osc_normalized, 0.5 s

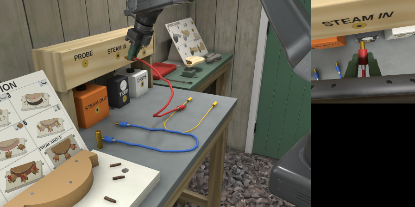R 796 56 240, 44 11 -89, 23 -97 0, 19. Base. Camera -48 718 497, 67 -62 -40, -69 -72 -3

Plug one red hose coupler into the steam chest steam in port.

[0.026, 0.015, 0.002, -0.002, -0.001, 0.079, 0.99, 0.000, 0.000, 0.000]
